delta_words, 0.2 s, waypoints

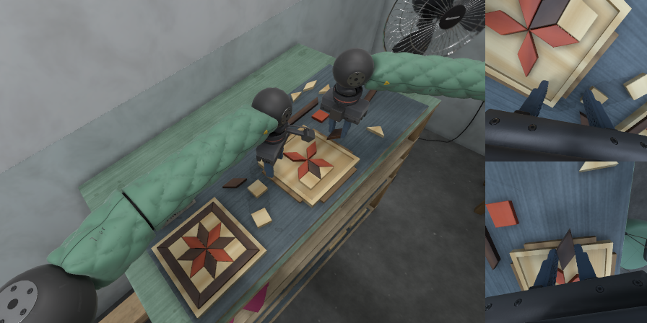R 207 587 535, 0 100 1, 74 0 -67, 28. L 13 595 437, 0 100 1, -45 1 -89, 58. Camera 668, -10 79 60, 99 13 0

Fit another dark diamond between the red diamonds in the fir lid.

R left 27 near 26 cw 3 close 9 L left 27 down 1 near 24 tipnear 1 cw 9
